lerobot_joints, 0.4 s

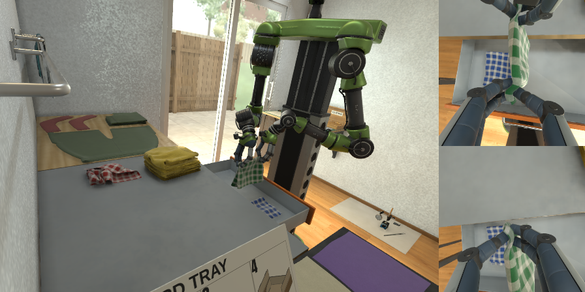R joints -30 -14 124 30 -64 119, 413 21 936, 37 13 -92, -10 -98 -18, 0, tips 0 -12 144, 12 4 147, -12 4 146. L joints -54 -31 138 5 -72 128, 274 35 934, 43 13 -89, -9 -98 -18, 0, tips 0 7 142, 12 -5 146, -12 -6 146. Torso joints 678. Base. Camera 1165 635 1382, -65 -67 -36, -74 66 12
{"right_j1.pos": -30.5, "right_j2.pos": -13.9, "right_j3.pos": 123.8, "right_j4.pos": 30.2, "right_j5.pos": -64.3, "right_j6.pos": 118.6, "right_grip.pos": 0, "right_thumb_x.pos": 0.0, "right_thumb_y.pos": -11.9, "right_thumb_z.pos": 144.4, "right_index_x.pos": 11.5, "right_index_y.pos": 4.2, "right_index_z.pos": 146.6, "right_middle_x.pos": -11.5, "right_middle_y.pos": 3.9, "right_middle_z.pos": 146.5, "left_j1.pos": -54.5, "left_j2.pos": -30.6, "left_j3.pos": 138.5, "left_j4.pos": 5.3, "left_j5.pos": -71.6, "left_j6.pos": 128.1, "left_grip.pos": 0, "left_thumb_x.pos": 0.0, "left_thumb_y.pos": 6.9, "left_thumb_z.pos": 142.5, "left_index_x.pos": 11.5, "left_index_y.pos": -4.7, "left_index_z.pos": 146.4, "left_middle_x.pos": -11.5, "left_middle_y.pos": -5.8, "left_middle_z.pos": 145.8, "t1.pos": 678.0, "forward.pos": 0.0, "left.pos": 0.0, "turn_left.pos": 0.0}

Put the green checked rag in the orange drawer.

{"right_j1.pos": -30.5, "right_j2.pos": -19.1, "right_j3.pos": 119.1, "right_j4.pos": 37.6, "right_j5.pos": -52.4, "right_j6.pos": 110.4, "right_grip.pos": 0, "right_thumb_x.pos": 0.0, "right_thumb_y.pos": 17.7, "right_thumb_z.pos": 127.0, "right_index_x.pos": 11.5, "right_index_y.pos": -20.2, "right_index_z.pos": 132.2, "right_middle_x.pos": -11.5, "right_middle_y.pos": -21.1, "right_middle_z.pos": 132.0, "left_j1.pos": -62.4, "left_j2.pos": -31.0, "left_j3.pos": 132.2, "left_j4.pos": -2.3, "left_j5.pos": -68.5, "left_j6.pos": 135.3, "left_grip.pos": 0, "left_thumb_x.pos": 0.0, "left_thumb_y.pos": -18.0, "left_thumb_z.pos": 126.8, "left_index_x.pos": 11.5, "left_index_y.pos": 20.1, "left_index_z.pos": 132.2, "left_middle_x.pos": -11.5, "left_middle_y.pos": 16.0, "left_middle_z.pos": 133.3, "t1.pos": 678.0, "forward.pos": 0.0, "left.pos": 0.0, "turn_left.pos": 0.0}
